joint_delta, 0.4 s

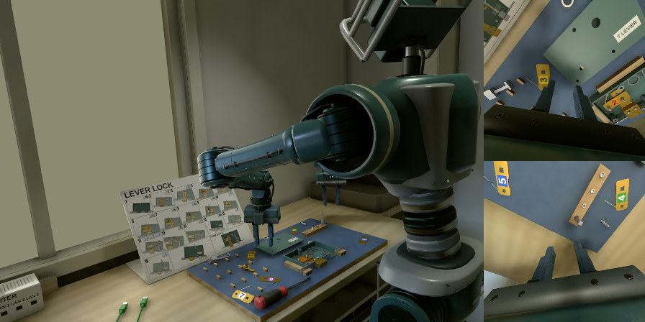R joints 49 50 -60 97 -115 89 88, 459 -279 112, 0 0 -100, 75 66 0, 35. L joints 74 23 -102 85 -104 71 10, 461 79 67, 0 -1 -100, -83 -55 0, 34. Torso joints 486. Base. Camera -350 806 550, 76 -62 -19, -64 -77 -7

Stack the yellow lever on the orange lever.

L487489518395520492520500 B500500500
